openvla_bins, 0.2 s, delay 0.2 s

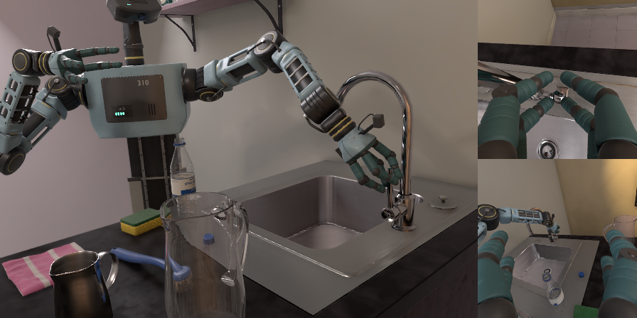R -340 -229 957, 93 10 -35, -36 47 -80, 112, tips 19 -66 131, 19 66 131, -19 66 131, -19 -66 131. L 322 46 850, 64 76 -12, -63 42 -66, 7, tips 19 11 131, 19 -12 131, -19 -12 131, -19 12 131. Camera 1306, -6 -97 -24

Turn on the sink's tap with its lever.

128 128 128 128 128 128 255 128 128 128 128 128 128 128 128 128 128 128 128 128 128 128 128 128 128 0 128 127 128 128 130 128 128 130 128 128 126 128
